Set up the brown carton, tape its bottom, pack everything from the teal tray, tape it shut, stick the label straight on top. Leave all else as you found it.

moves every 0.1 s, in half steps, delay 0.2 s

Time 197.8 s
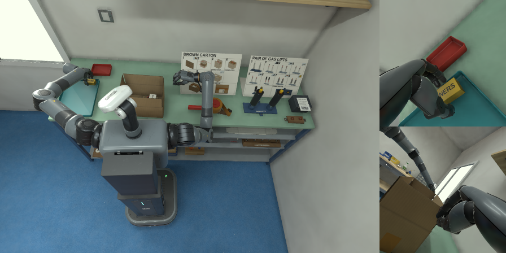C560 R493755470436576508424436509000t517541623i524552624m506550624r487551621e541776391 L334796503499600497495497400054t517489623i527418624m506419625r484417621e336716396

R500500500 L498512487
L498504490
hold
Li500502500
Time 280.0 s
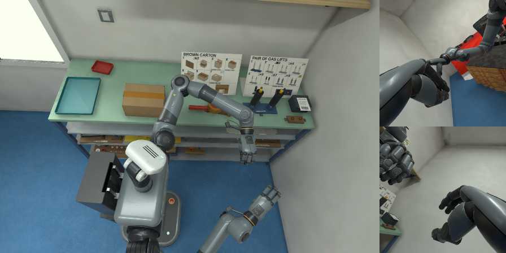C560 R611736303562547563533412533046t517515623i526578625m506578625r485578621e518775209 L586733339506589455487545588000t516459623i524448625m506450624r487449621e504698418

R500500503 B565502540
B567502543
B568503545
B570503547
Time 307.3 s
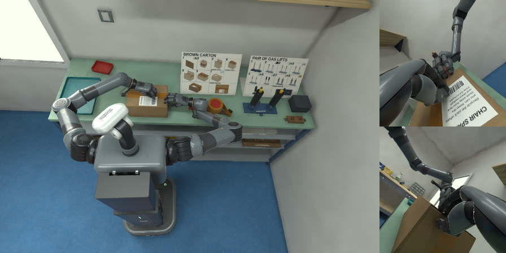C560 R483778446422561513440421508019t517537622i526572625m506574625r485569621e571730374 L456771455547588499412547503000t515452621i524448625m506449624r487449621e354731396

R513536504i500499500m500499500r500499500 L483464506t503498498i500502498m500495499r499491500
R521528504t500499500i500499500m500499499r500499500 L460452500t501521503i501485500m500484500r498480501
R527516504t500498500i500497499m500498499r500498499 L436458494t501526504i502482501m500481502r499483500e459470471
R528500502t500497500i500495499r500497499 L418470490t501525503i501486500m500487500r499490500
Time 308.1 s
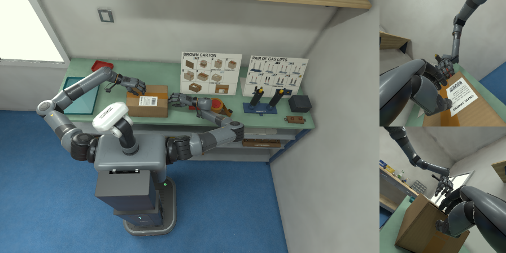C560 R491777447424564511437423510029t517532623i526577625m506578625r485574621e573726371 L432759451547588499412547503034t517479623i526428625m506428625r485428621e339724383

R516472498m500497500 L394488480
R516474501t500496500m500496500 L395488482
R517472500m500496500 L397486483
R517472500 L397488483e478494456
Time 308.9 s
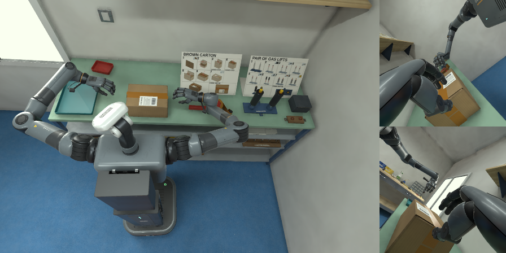C560 R498764446424564512436423510042t517518623i526576625m506576625r485577621e575718366 L386752442547588499412547503036t517479623i526427625m506427625r485427621e327717362

L489500500
hold
hold
hold
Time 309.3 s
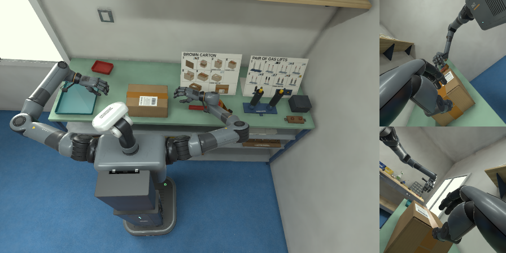C560 R499763446424564511436423510042t517518623i526576625m506576625r485577621e575717366 L383752442547588499412547503036t517479623i526427625m506427625r485427621e327717361

hold
R500502497
hold
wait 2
L531504500t500495500i500505500m500505500r500504500
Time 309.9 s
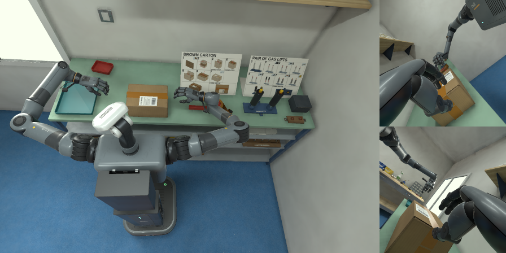C560 R499764446424564511436423510042t517518623i526576625m506576625r485577621e575717366 L383752442547588499412547503036t517479623i526427625m506427625r485427621e327717361

L564508501
R500500500 L583510500500498500500i500505500m500505500r500504500
L595510500t500496500i500505500m500505500r500504500e506506520
L598512500t500497500i500505500m500505500r500504500e512508528
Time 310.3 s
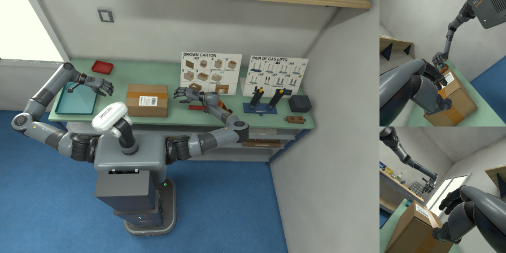C560 R499763446424564511436423510042t517518623i526576625m506576625r485577621e575717366 L398754442547588499412547502026t517475623i525432625m506432625r485431621e328719364

L599512502t500497500i500505500m500505500r500504500e516512535
L598512500500498500500t500497500i499505500m500505500r500504500
L598512500t500496500i499505500m500505500r500504500
L598512500501498499500t500496500i499505500m500505500r500504500
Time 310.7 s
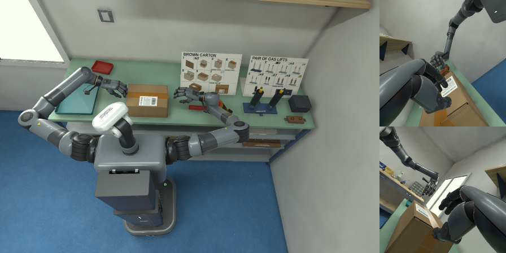C560 R499763446424564511436423510042t517518623i526576625m506576625r485577621e575717366 L417756443546589499411546502018t517472623i525437625m506438625r486435621e331721371

L598510500t500496500i499506500m500505500r500504500
L596512502t500496500i499506500m500506500r500504500e532510545
L596512502500498500500t500496500i499506500m500506500r500504500e535500548
L591516502t500496500i500505499r500504500
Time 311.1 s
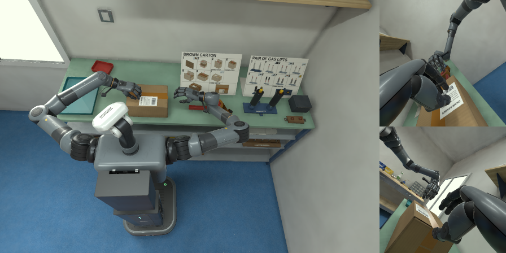C560 R499763446424564512436423510042t517518623i526576625m506576625r485577621e575717366 L438759443547588499412547501007t517467623i524444625m506444625r486440621e338725381

L579524502503498500500t500496500r500504500
L557536502t500496500i500502500m500501500r500504500
L534544500t500496500r500504500
L517542500t500495500r500504500
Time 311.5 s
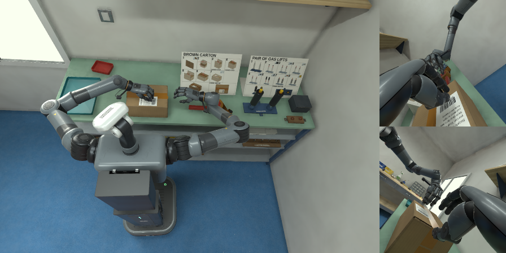C560 R499763446424564512436423510042t517518623i526576625m506576625r485577621e575717366 L456765444547588500412547501000t517463624i524448625m506448625r487445621e346728390

L511532500t500496499i500503499m500502499
L517520500t501487495i499509496m500505498
L525520500t503479490i499516493m500508496e517502514
L527518510t505471484i498521489m500510494
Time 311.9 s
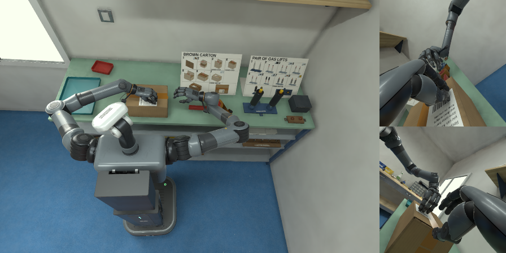C560 R498763446424564512436423509042t517518623i526576625m506576625r485577621e575717366 L460770444547588500412547501000t517456622i524447625m506449625r487449621e348731391

L519514521t505473485
L507512530t504478488i499519491m500508495
L500510534
L499510538t505476486i498521490m500509495
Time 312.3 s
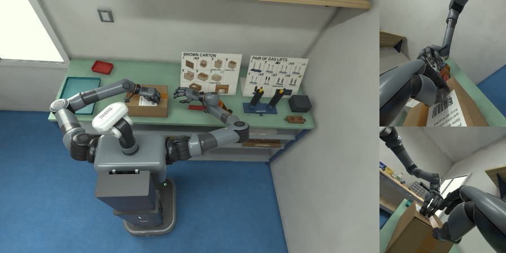C560 R499763446424564512436423510042t517518623i526576625m506576625r485577621e575717366 L463771447547588500412547501000t516452620i524447625m506449624r487449621e352732394

L496510538t505476487m500510495
L491508533
R500502503 L482508524
L476508513
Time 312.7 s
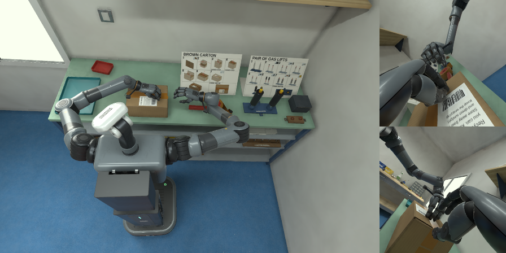C560 R499763446424564512436423510042t517518623i526576625m506576625r485577621e575717366 L462771455547588500412547501000t516452620i524447625m506449624r487449621e356733397

L473508505
L479508502
Li498524489m500512494r500504500
hold
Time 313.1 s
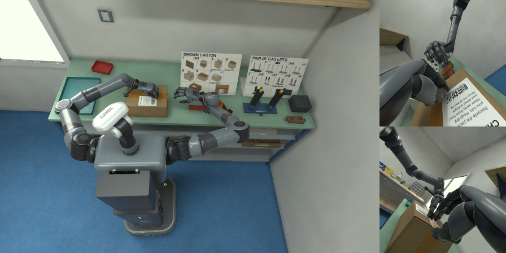C560 R499763446424564512436423510042t517518623i526576625m506576625r485577621e575717366 L459771455547588500412547501000t516452620i524447625m506448625r487449621e354734395

hold
L487486502t505481489i498520491m500509495r500499500e493486499
L477464500t502498498i500504497m500496499r499488501e484472496
L460450495t501519502i501487500m500483500r498479501
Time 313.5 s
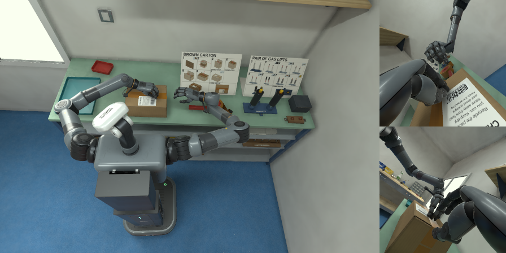C560 R499764446424564512437423510042t517518623i526576625m506576625r485577621e575717366 L458770456547588500412547501000t516453621i524448625m506449625r487452621e354733395

L440454487t501525503i502479500m500478501r498474501
L421466481t501525503m500483501r499485499
L408480480t500514501m500491500r499493499e448486450
L402486480e450484445
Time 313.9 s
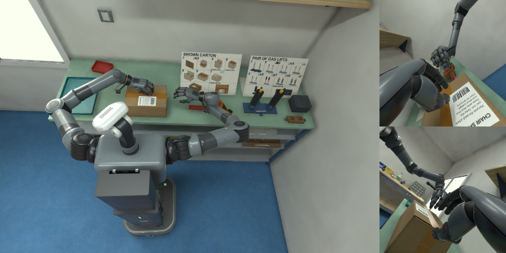C560 R499764446424564511437423509042t517518623i526576625m506576625r485577621e575717366 L445761453547588501412547501028t517474623i526431625m506430625r485427622e345728389

L401486479497500500500e454484444
L402486477e461482448
L404486479e465478450
L402486480
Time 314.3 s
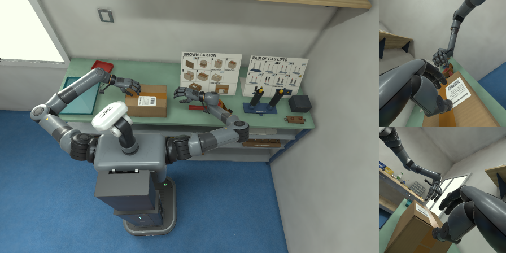C560 R499764446424564511436423510042t517518623i526576625m506576625r485577621e575717366 L424757448547588500412547500036t517480623i526427625m506427625r485427621e335724377

L402486480
L401486479
L406488479e481474459
L421490481
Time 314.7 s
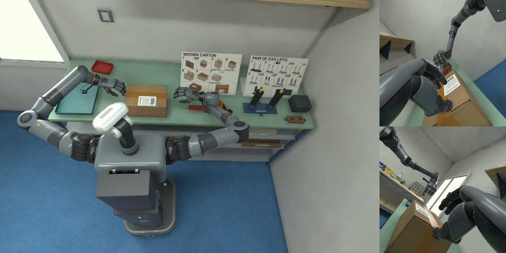C560 R499763446424564512436423510042t517518623i526576625m506576625r485577621e575717366 L402754443547588501412547500036t517480623i526427625m506427625r485427621e328720365

L439492488
L466496495
hold
hold
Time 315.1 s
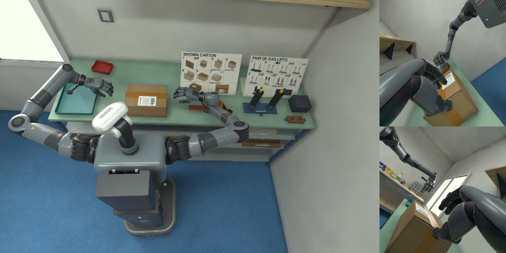C560 R499764446424564511436423510042t517518623i526576625m506576625r485577621e575717366 L389752440547588500412547500036t517480623i526427625m506427625r485427621e326716359

hold
hold
hold
hold
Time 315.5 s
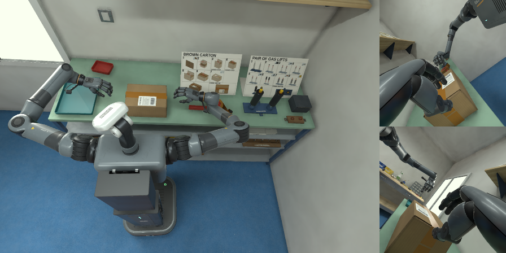C560 R499764446424564511436423510042t517518623i526576625m506576625r485577621e575717366 L389752440547589500411547500036t517480623i526427625m506427625r485427621e326716359

hold
hold
hold
hold
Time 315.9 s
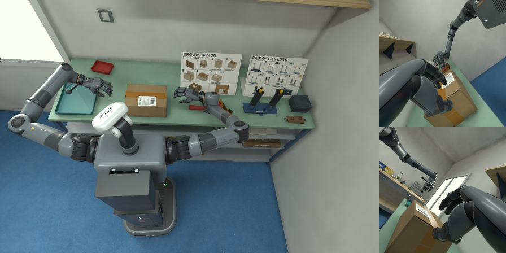C560 R499764446424564511436423510042t517518623i526576625m506576625r485577621e575717366 L389752440546589500411546500036t517480623i526427625m506427625r485427621e326716359

hold
hold
hold
hold
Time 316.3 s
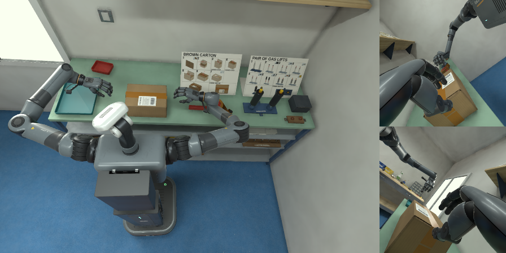C560 R499764446424564511436423510042t517518623i526576625m506576625r485577621e575717366 L389752440546589500411546500036t517480623i526427625m506427625r485427621e326716359

done
